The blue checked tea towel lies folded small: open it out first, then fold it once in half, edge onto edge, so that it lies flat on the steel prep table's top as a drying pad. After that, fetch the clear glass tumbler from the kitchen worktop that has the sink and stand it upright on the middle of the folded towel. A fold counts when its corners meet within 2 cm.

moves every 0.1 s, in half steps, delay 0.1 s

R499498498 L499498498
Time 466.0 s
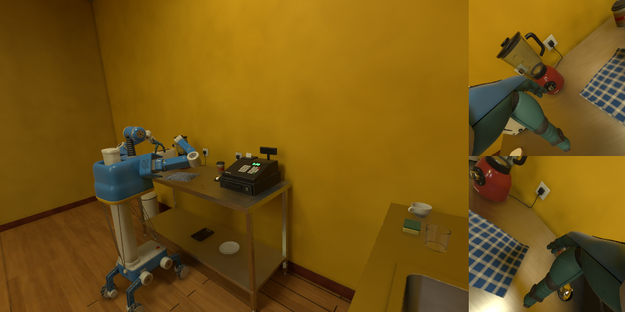C513 R386616750500600500555500583096t515488623i521606624m504606625e416597664 L302606802500600500445500417096t515512623i521394624m504394625e211588798

R499494498 L499496498
R499488498e501492502 L499488498e500492500
R497480499e501482502 L497478499e500482500
R499470496e500472500 L497470497e500474500
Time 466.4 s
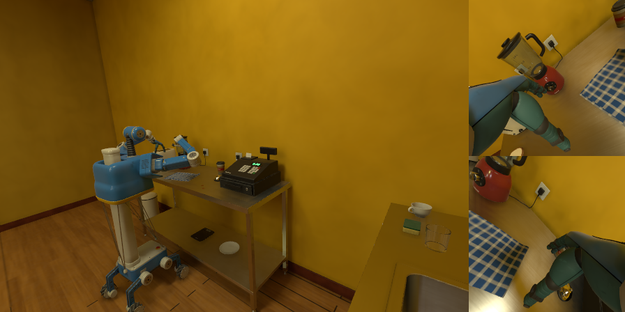C513 R386614751500600500555500583096t515488623i521606624m504606625e416597665 L302604802500600500445500417096t515512623i521394624m504394625e212587797

R499462496e501468502 L499464496e503468501
R499454498e501462504 L499456498e503462501
R497450499e499456504 L499448498e504456501
R497454499e499460503 L499452498e503460501
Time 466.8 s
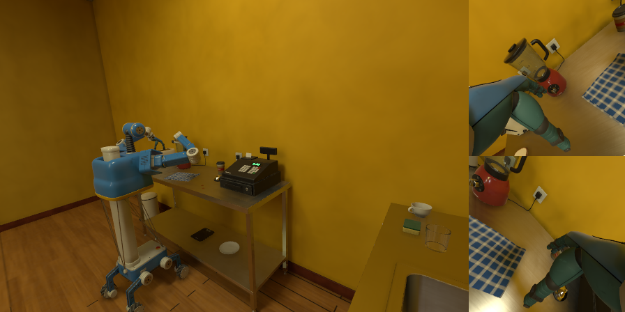C513 R386607750500600500555500583096t515488623i521606624m504606625e416590665 L302597802500600500445500417096t515512623i521394624m504394625e212580798

R499460498e501466502 L497458499e503466501
R499460498e501466502 L497462499e501466502
R499458498e501460502 L499458498e501460502
R497452499e501456502 L499454496e503456501
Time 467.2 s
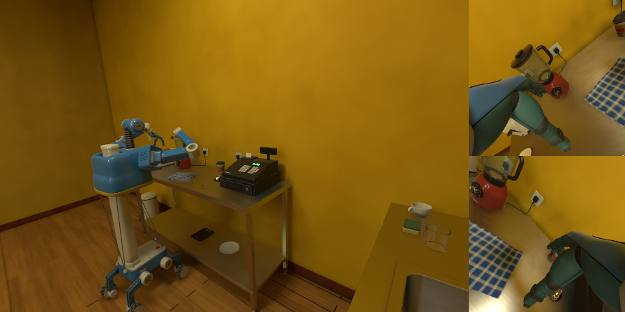C513 R386597750500600500555500583096t515488623i521606624m504606625e415581665 L302587802500600500445500417096t515512623i521394624m504394625e212572798

R497452497e501456502 L499452496e502456499
R499460496e500462500 L499460496e500462500
R499464498e500464500 L497462499e500464500
R499462498e501464502 L497462499e501464502
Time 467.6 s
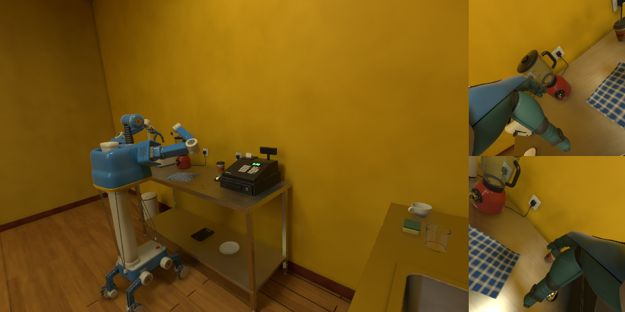C513 R386588750500600500555500583096t515488623i521606624m504606625e415572665 L302578802500600500445500417096t515512623i521394624m504394625e212562798

R499456498e501460502 L499458498e501460502
R497452499e501456502 L499454498e503456501
R497452499e501456502 L499452498e503456501
R499454496e501458502 L497452499e503458501
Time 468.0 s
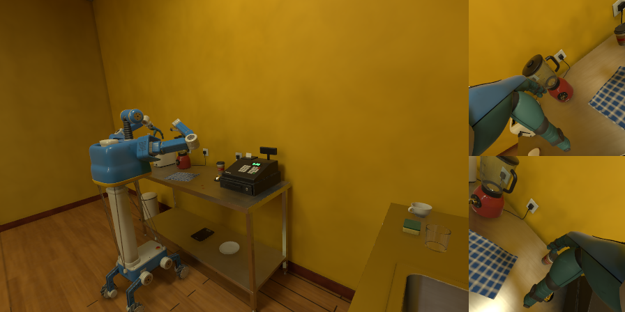C513 R386579751500600500555500583096t515488623i521606624m504606625e415563665 L302569802500600500445500417096t515512623i521394624m504394625e212553798

R499454496e500456500 L497452497e500456500
R499454498e501456502 L499454496e500456500
R497452499e499456503 L499452498e503456501
R499454498e501458502 L499454498e503460501
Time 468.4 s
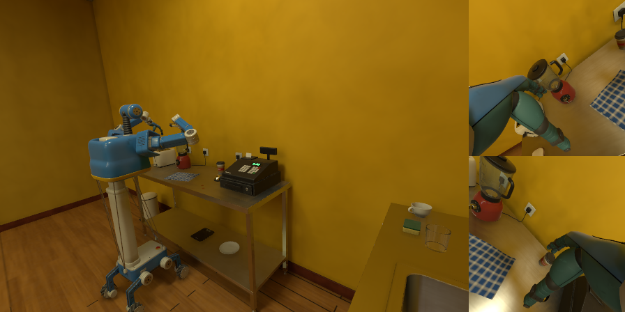C513 R386569750500600500555500583096t515488623i521606624m504606625e415553665 L302559802500600500445500417096t515512623i521394624m504394625e212544798

R499458498e500462500 L499460498e501462502
R499458498e501462502 L499458498e500460500
R497458497e501462502 L497458499e500462500
R497460497e501464502 L497460497e501464502
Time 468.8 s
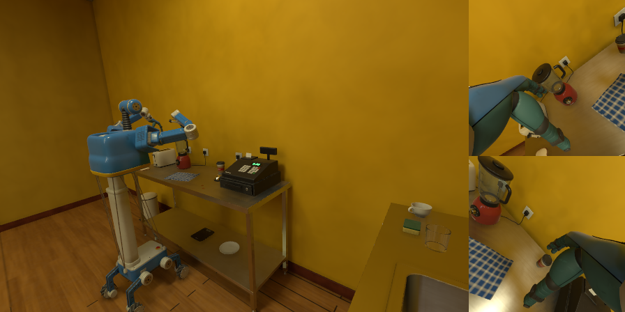C513 R386560751500600500555500583096t515488623i521606624m504606625e415544665 L302550802500600500445500417096t515512623i521394624m504394625e212534798

R499454498e501458502 L499456496e503460501
R499456498e501460502 L499456496e503458501
R499460496e500460500 L497460499e500460500
R497466497e501462497 L497466499e498462501
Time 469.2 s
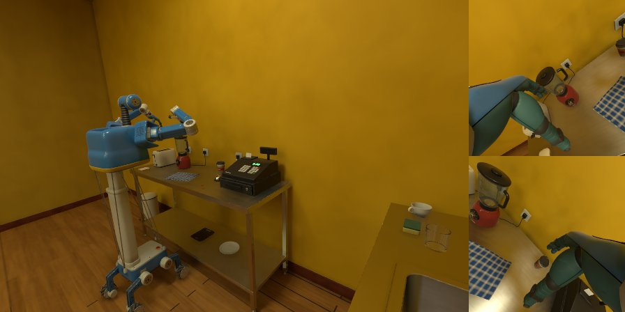C513 R386552751500600500555500583096t515488623i521606624m504606625e415535665 L302543802500600500445500417096t515512623i521394624m504394625e212526798

R497474499e500472500 L499474498e498472501
R499484498e500486500 L499484496e501486502
hold
hold
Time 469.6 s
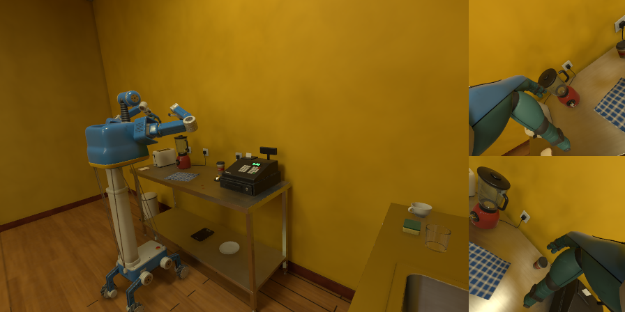C513 R386547750500600500555500583096t515488623i521606624m504606625e416529664 L302537802500600500445500417096t515512623i521394624m504394625e211520798

hold
hold
hold
B500502498
B500512491
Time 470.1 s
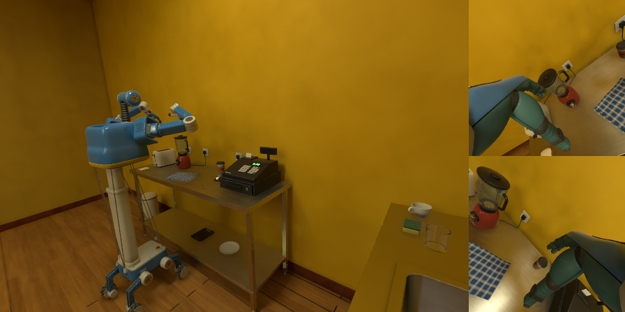C513 R386547751500600500555500583096t515488623i521606624m504606625e416529664 L302537802500600500445500417096t515512623i521394624m504394625e211520798

B500528480
B500542470
B501549464
B501546466
